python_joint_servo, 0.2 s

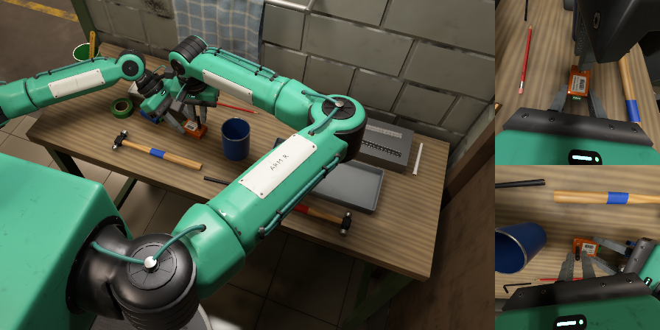R joints 85 28 -96 99 84 -83 -118, 569 -82 69, -1 0 -100, -17 99 0, 16. L joints 52 24 -64 89 87 -67 -50, 575 -35 17, -12 -66 -74, -98 18 0, 39. Torso joints 604. Base. Camera -38 -409 911, 51 16 -85, 31 -95 1
right.servo_j([1.478, 0.497, -1.668, 1.731, 1.469, -1.443, -2.064])
right.gripper.move(0.016)
left.servo_j([0.910, 0.417, -1.113, 1.554, 1.511, -1.173, -0.875])
left.gripper.move(0.039)
torso.move(0.604)
base.move(0.000, 0.000, 0.000)

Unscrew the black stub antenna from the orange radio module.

right.servo_j([1.457, 0.497, -1.641, 1.729, 1.457, -1.468, -1.587])
left.gripper.move(0.029)
base.move(0.000, 0.000, 0.001)
